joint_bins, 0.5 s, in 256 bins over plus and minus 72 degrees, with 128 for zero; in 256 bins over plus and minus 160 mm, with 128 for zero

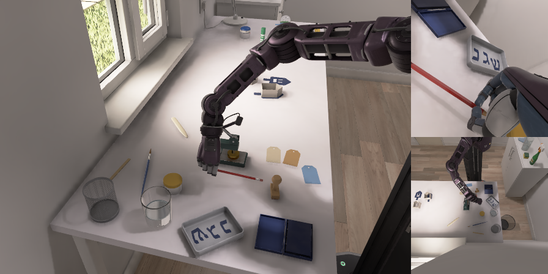R joints 47 74 -80 74 -57 43 102, 412 -415 61, -5 -11 -99, 58 80 -12, 0, tips 15 28 90, 16 42 92, 6 37 53, -9 36 47, -19 35 42. Torso joints 709. Camera 788 198 737, -40 -69 -60, -87 50 -1

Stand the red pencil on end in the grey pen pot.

140 146 134 157 107 121 141 0 128 127 128 128 128 127 128 128 127 128 128 128 128 128 128 128
